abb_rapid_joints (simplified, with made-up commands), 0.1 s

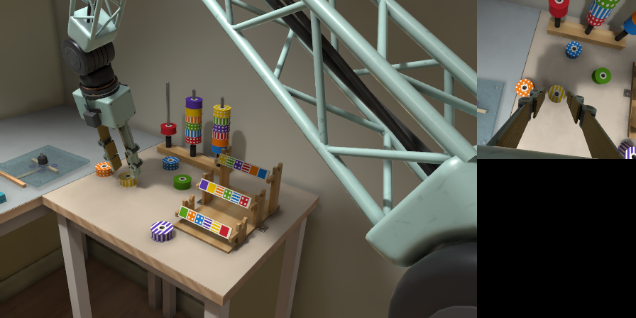R joints 21 58 81 -23 36 82, 893 -415 60, 3 -26 -97, -100 -10 0, 60. Torso joints 182. Base. Camera 100 252 596, 48 -76 -44, -83 -56 7
MoveAbsJ [21.0,58.1,81.5,-23.5,35.7,82.0], v10, fine, tool0;
g_MoveTo 60.2;
Set_torso [182.2];
Set_base [0.0,0.0,0.0];

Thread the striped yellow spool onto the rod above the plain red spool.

MoveAbsJ [21.0,58.5,81.5,-23.6,35.4,82.2], v40, fine, tool0;
Set_base [0.0,-0.1,0.0];
